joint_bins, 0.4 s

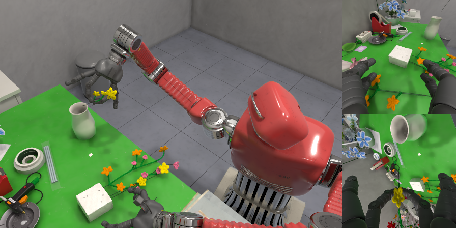R joints 92 108 -11 106 -83 101 49, 400 -596 252, 66 -22 -72, -47 62 -62, 126, tips 18 -94 136, 18 89 139, -18 6 144, -18 -6 144. L joints 139 -3 -103 67 -26 31 -133, 617 -310 110, 3 -89 -46, -100 -4 1, 104, tips 18 60 147, 18 -60 147, -18 -61 147, -18 60 147. Torso joints 84. Camera 884 29 884, -61 -39 -69, -54 84 0

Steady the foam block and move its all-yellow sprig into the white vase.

139 144 109 111 129 103 184 255 128 128 128 128 128 128 128 128 128 128 128 128 131 129 127 130 127 127 130 211 128 128 128 128 128 128 128 128 128 128 128 128 127
